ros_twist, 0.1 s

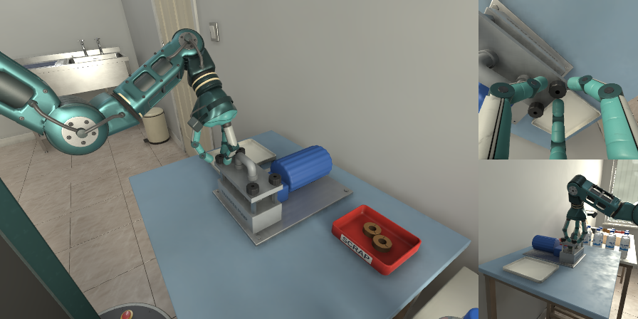R 352 351 135, 0 0 -100, -88 47 0, 33, tips 0 -26 152, 21 12 152, -21 12 152. Base. Camera 590 -107 435, -32 79 -52, 94 34 -6

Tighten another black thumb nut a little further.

twist: {linear: {x: 0.000, y: 0.000, z: 0.000}, angular: {x: 0.00, y: 0.00, z: 0.00}}
gripper: {position: 0.038}
thumb: {thumb_x: 0.000, thumb_y: 0.000, thumb_z: 0.000}
index: {index_x: 0.000, index_y: 0.000, index_z: 0.000}
middle: {middle_x: 0.000, middle_y: 0.000, middle_z: 0.000}
cmd_vel: {linear: {x: 0.000, y: 0.000}, angular: {z: 0.00}}
